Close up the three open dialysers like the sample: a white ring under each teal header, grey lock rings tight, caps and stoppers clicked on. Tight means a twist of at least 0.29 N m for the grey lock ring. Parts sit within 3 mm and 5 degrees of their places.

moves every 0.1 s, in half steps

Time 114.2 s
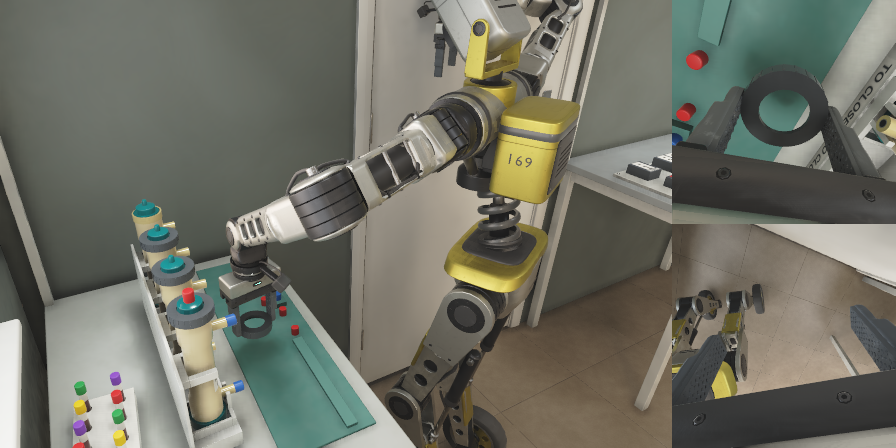C528 R575573603502600507546493588110e645533602 L461665450499600500428500431068e500574400

L470412554503404501500
L469412555503400501500
L469412555504398500500
L469414555504396500500
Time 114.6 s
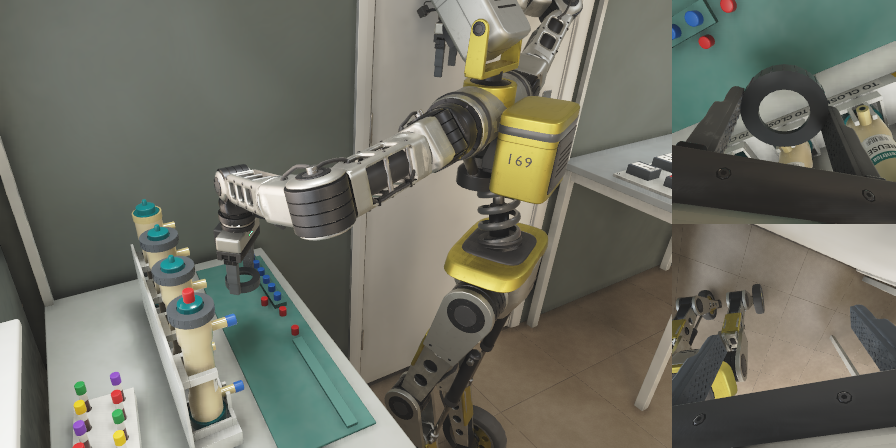C528 R575573603502600507546493588110e645533602 L455649460498600502482501402068e497576403

L469414555504396500500e464510532
L467414556504398500500e461506536
L467412556506398499500e460504542
L467414556506396499500
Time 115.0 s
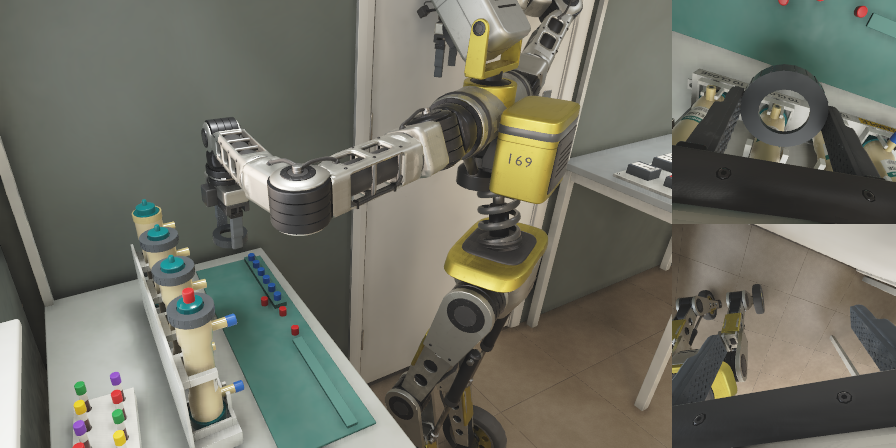C528 R575573603502600507546493588110e645533602 L447628473496600503562505422068e489578411

L462418552506396499500
L453426546508398497500
L440438536508398497500
L426452525508398497500
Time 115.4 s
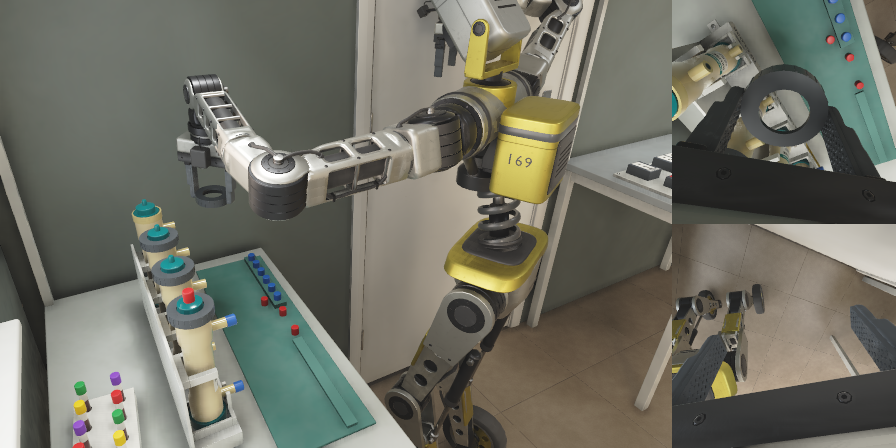C528 R575573603502600507546493588110e645533602 L437612483495600505599506486068e480578423

L406470512508400497500
L392488497508404497500
L390504486508418497500
L400514480506436499500
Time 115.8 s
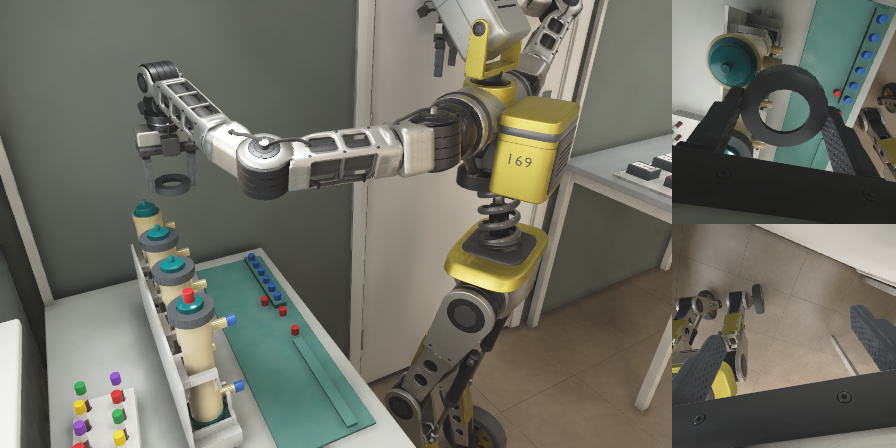C528 R575573603502600507546493588110e645533602 L416608483494600507585501552068e473576437

L423516480503456501500
L450514484501472502500
L475508490499486503500
L491502496
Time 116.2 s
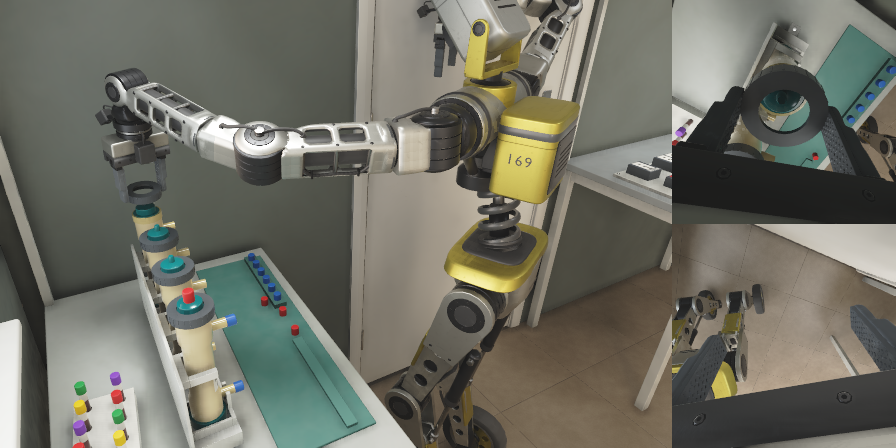C528 R575573603502600507546493588110e645533602 L405610480493600507571500570068e471574445

hold
L500500500500500500500
L500504500
L502522499
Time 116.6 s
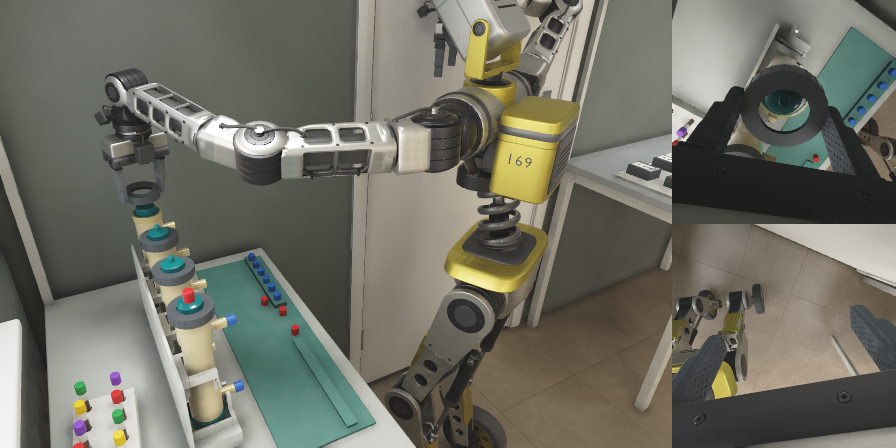C528 R575573603502600507546493588110e645533602 L404610480492599507570500571068e471574445

L503540498
L502542496502500499500
L500532500
L498518504
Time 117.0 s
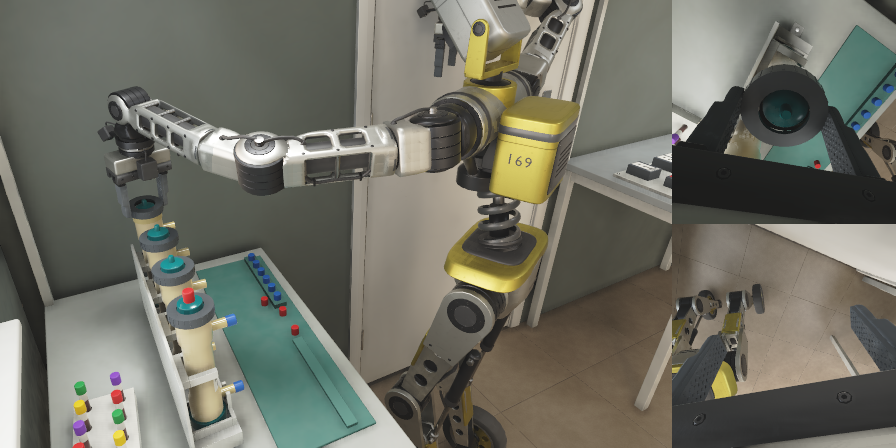C528 R575573603502600507546493588110e645533602 L405619480493599508570500571068e472578444

L494506506
L496504505497500499500
L497508502495500496500
L497510502493500493500
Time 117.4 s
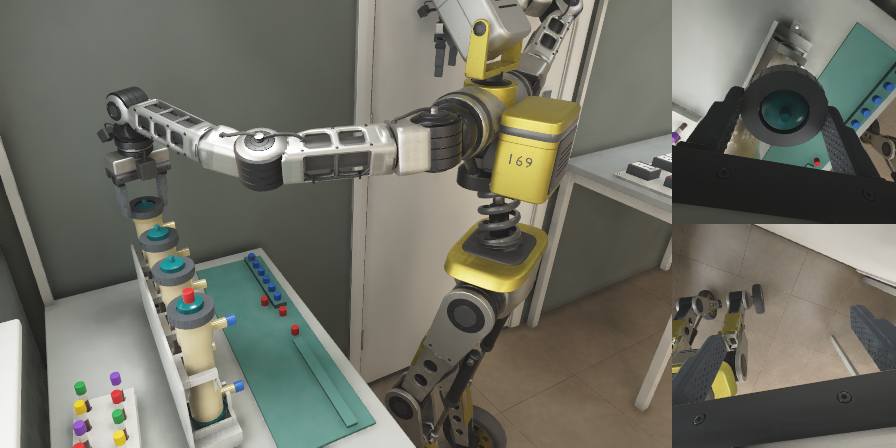C528 R575573603502600507546493588110e645533602 L405619480495600506570499571068e471577446

L498512501490500492500
L500514500491500494500
L499514498493500497500
hold
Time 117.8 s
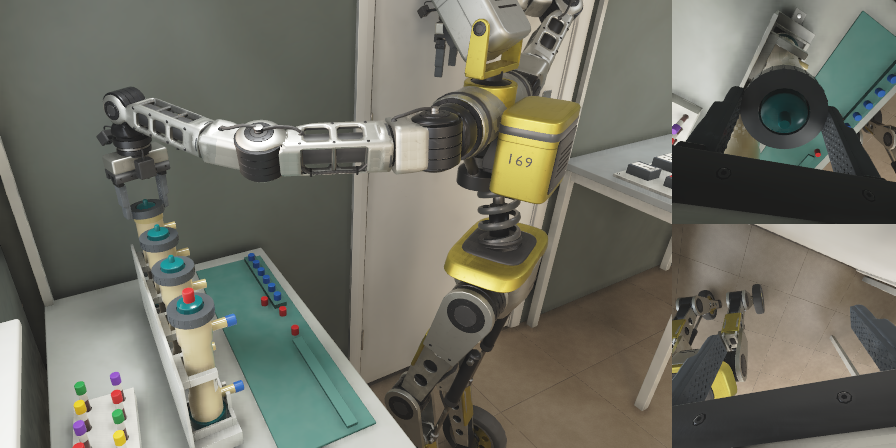C528 R576573603502600507546493588110e645533602 L405620480500600501571499571068e470576452

hold
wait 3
L497506499501500502500
L496504500502500503500
L499504498498500501500
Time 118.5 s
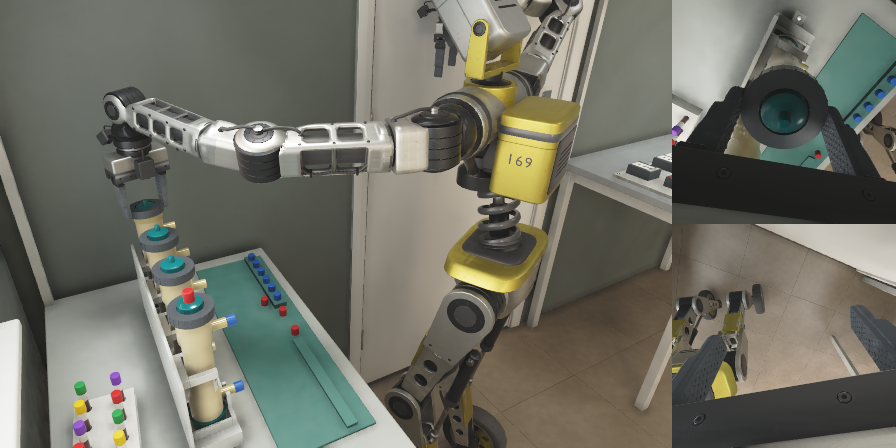C528 R575573603502600507546493589110e645533602 L404620480499600502571499571068e470576452

L502504496495500496500
L499506498496500498500
L497506499501500502500
L499508498
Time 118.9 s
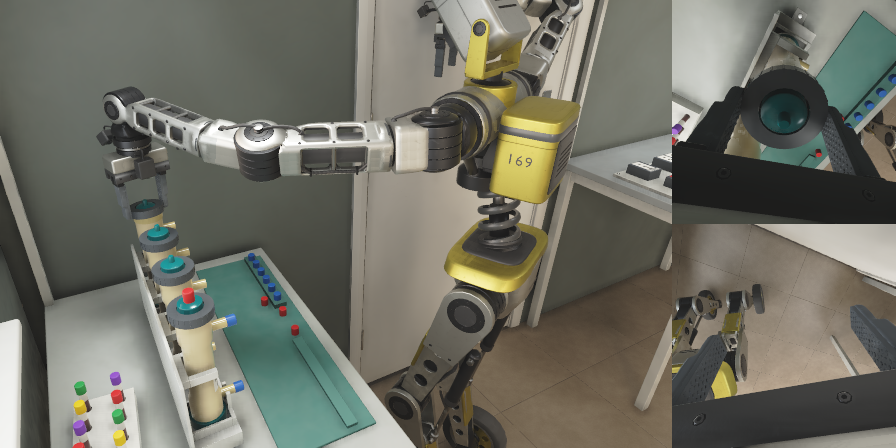C528 R575573603502600507546493588110e645533602 L405620480500600501571499571068e470576453

L499510498
L499510498497500499500
hold
L499510498
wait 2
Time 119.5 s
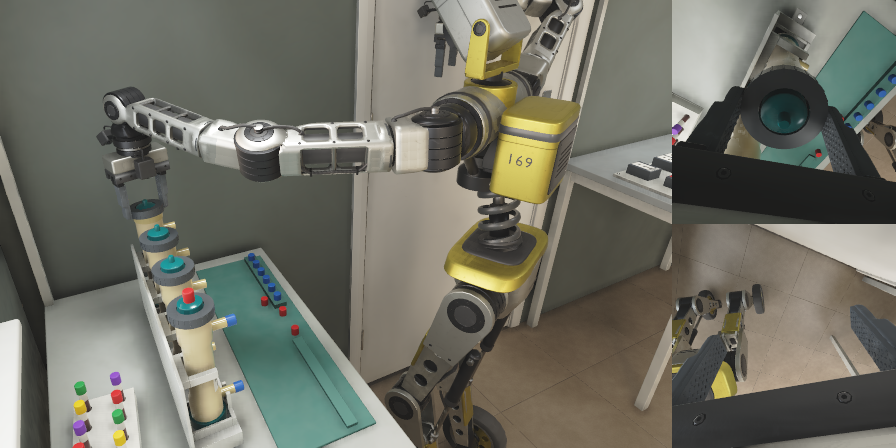C528 R576573603502600507546493588110e645533602 L405620480500600501571499571068e470576453

L497504499501500502500
L497500499502500503500
L497496499508500509500
L499492498514498515500
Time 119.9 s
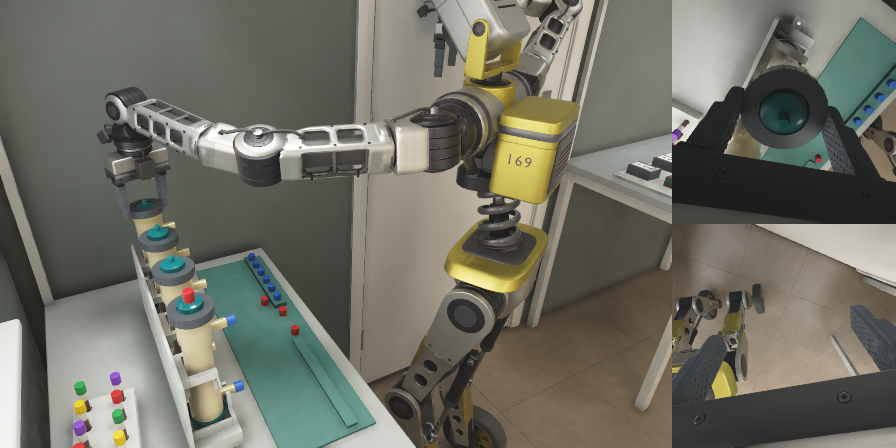C528 R575573603502600507546493589110e645533602 L404619480496600504571500571068e471577449

L502490496518498517500
L505492497518500517500
L502494499512500511500
L500498500
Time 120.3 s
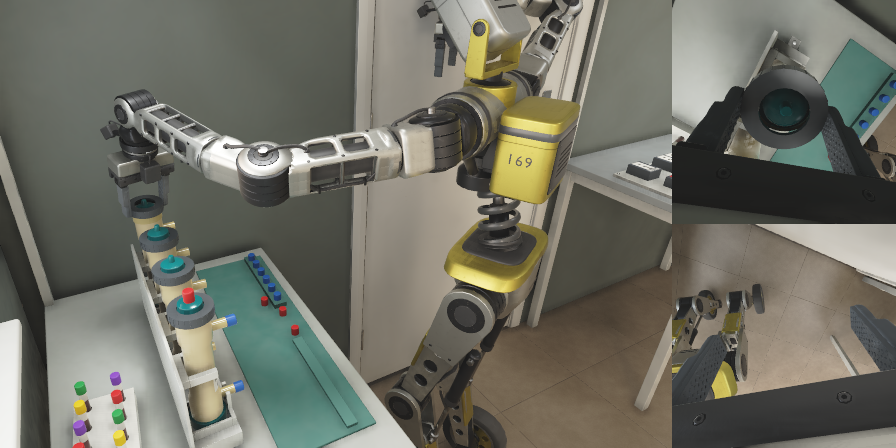C528 R575573603502600507546493588110e645533602 L405618479485598514570500571068e474580437

hold
hold
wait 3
L502500499
hold
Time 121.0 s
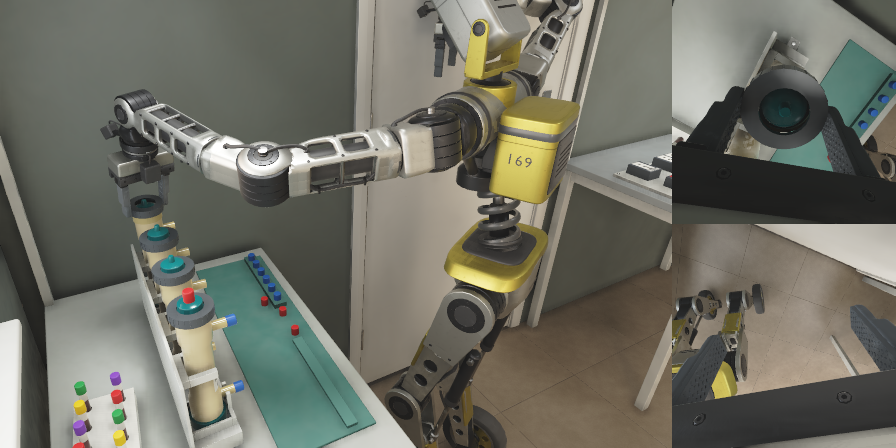C528 R575573603502600507546493588110e645533602 L405618480486598514570500571068e474580437

hold
hold
L500506500
L499508498
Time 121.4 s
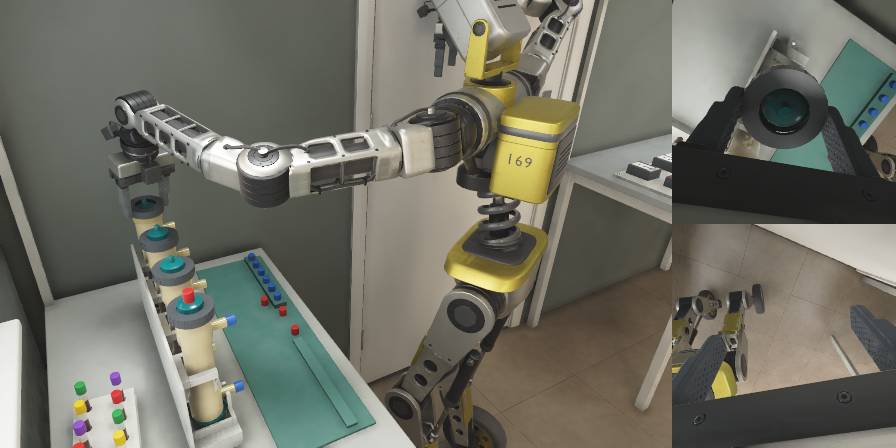C528 R575573603502600507546493588110e645533602 L405618479486598514570500571068e474580436

L501506497
L500504500
L498502504
L496502505
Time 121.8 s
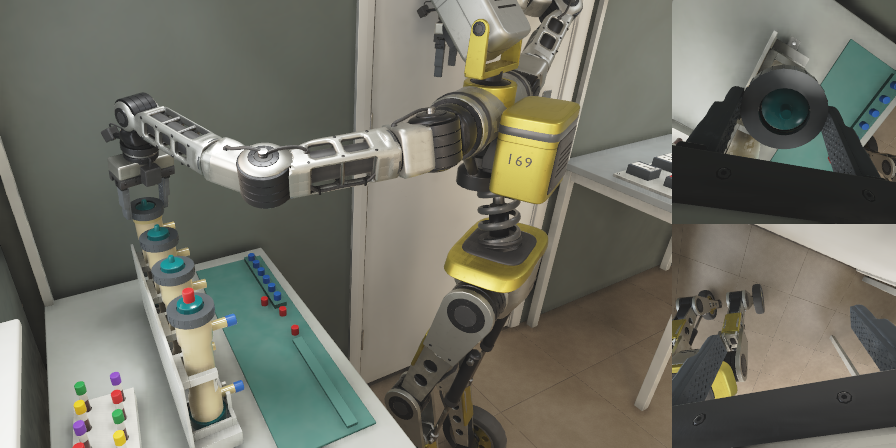C528 R575573603502600507546493588110e645533602 L405619480486598514570500571068e474580437

L498502504499500498500
L498504501496500498500
L500506500493500493500
L499506498490500492500
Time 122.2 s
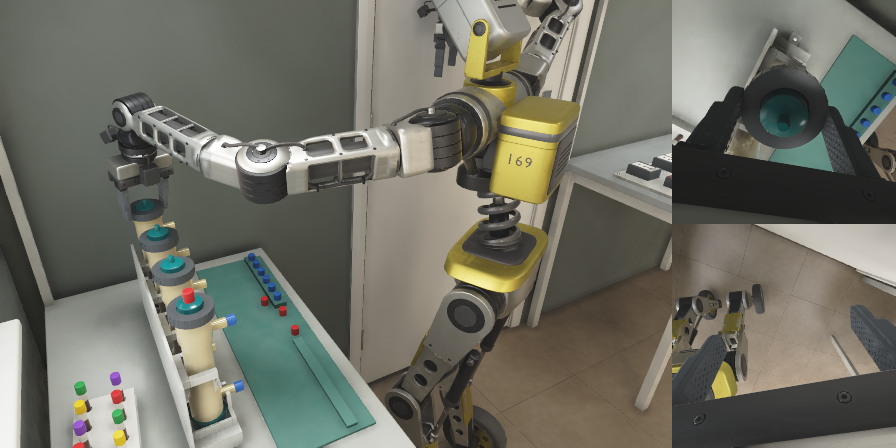C528 R575573603502600507546493588110e645533602 L404620480489599512570500571068e473580440

L500506500491502494500
L502506499494500494500
L502506496
hold
hold
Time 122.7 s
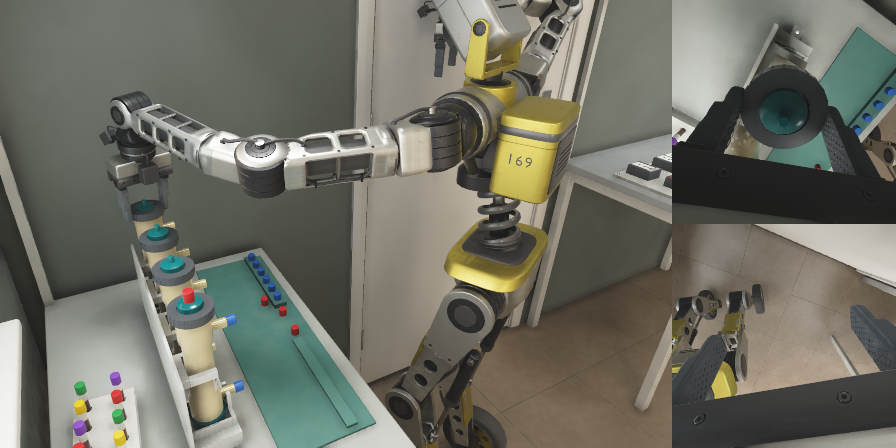C528 R575573603502600507546493588110e645533602 L405621480492599508570500571068e472579443

hold
hold
L500500500500500500500
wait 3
L500500500500500500512
hold
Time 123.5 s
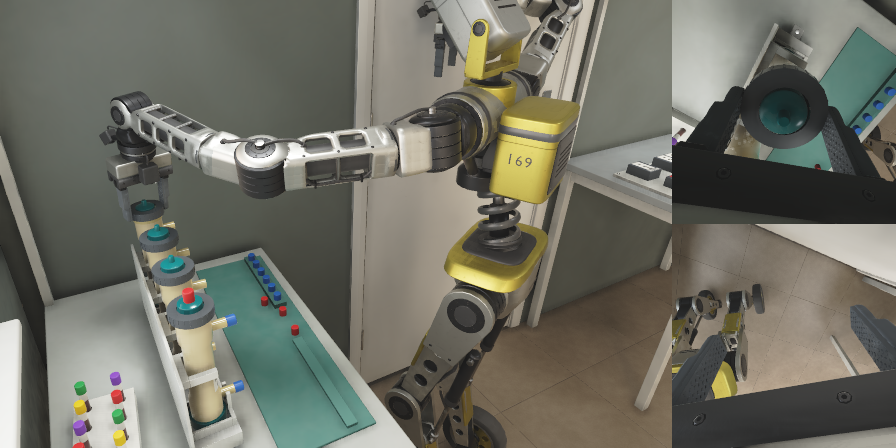C528 R575573603502600507546493588110e645533602 L405621480492599508570500571073e472579443

hold
hold
L500502500499500498500
L500504500493500493500
